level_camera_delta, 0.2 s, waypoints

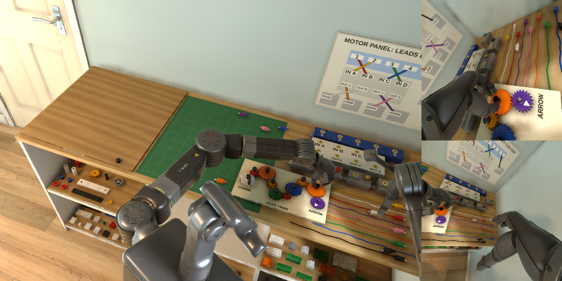R 505 733 512, 0 100 0, 71 0 71, 96, tips 15 -12 123, 21 106 124, 4 106 125, -13 107 122, -28 104 102. L 439 998 760, 1 100 0, -94 1 -35, 22, tips 15 -28 125, 24 -65 125, 6 -65 125, -9 -40 66, -21 -39 59. Base. Camera 1058, 3 72 69, 100 -4 0

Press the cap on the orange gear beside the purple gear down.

R501501501 L499513500500500501501t500500500i500500500m500500500r500500499l500500500 B500500500
